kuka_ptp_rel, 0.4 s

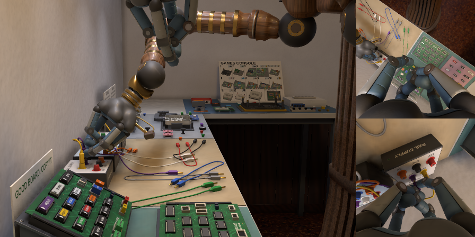R joints 23 97 -114 109 41 -56 82, 764 52 84, 64 22 -74, 65 38 66, 0, tips 0 20 148, 12 5 174, 0 -24 107, -14 1 176. L joints 73 102 -74 105 128 -101 26, 539 366 364, -22 -30 -93, -96 26 14, 0, tips 0 -19 150, 20 0 179, 0 24 108, -20 0 179. Torso joints 305. Base. Camera 581 1174 383, -6 -98 -18, -100 6 0

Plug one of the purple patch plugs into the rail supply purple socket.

R: PTP_REL {A1 -0.42, A2 0.33, A3 -0.98, A4 -0.33, A5 -0.29, A6 0.75, A7 0.87}
R: SET_thumb({thumb_x 0.0, thumb_y 0.7, thumb_z -1.5})
L: PTP_REL {A1 -0.19, A2 0.35, A3 0.28, A4 -0.50, A5 0.38, A6 -0.36, A7 -0.01}
L: SET_thumb({thumb_x 0.0, thumb_y -0.4, thumb_z -1.3})
SET_torso({t1 -5.6})
